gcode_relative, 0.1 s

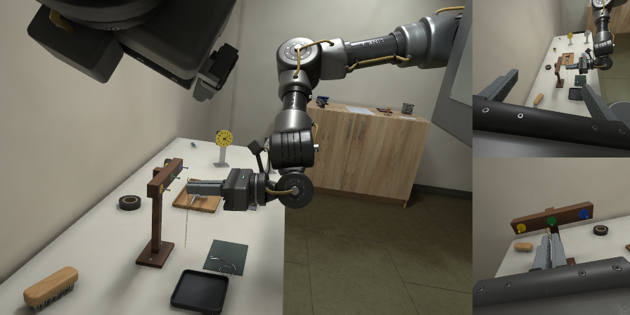R 599 10 986, 99 7 -15, 7 -100 1, 5. L 534 372 1272, 35 -87 -34, -88 -20 -42, 110. Camera 397 624 1285, 18 -93 -33, -97 -22 10

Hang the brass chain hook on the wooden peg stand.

T1 G91 G1 X4.8 Y1.6 Z-0.1 A0.0 B0.0 C0.0 S6.2
